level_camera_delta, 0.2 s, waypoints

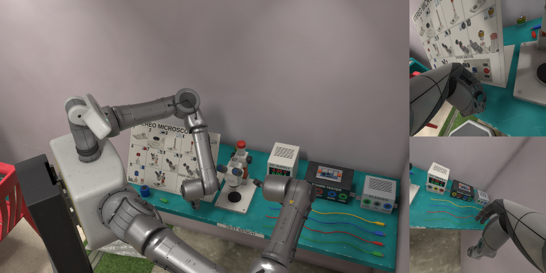R 221 1074 919, -1 100 0, 78 1 63, 69, tips 12 8 134, 26 94 136, 7 94 135, -11 44 71. L -127 1335 1225, 11 99 5, 39 0 -92, 29, tips 15 -26 134, 26 -71 135, 7 -73 135, -11 -44 67. Base. Camera 1362, -4 62 78, 100 7 0

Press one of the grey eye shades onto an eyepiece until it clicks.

R500499500500500500501t500500500i500501500m500501500r500500500 L500450500503485493486t501486497i499508498m500507498r500499496 B500500500
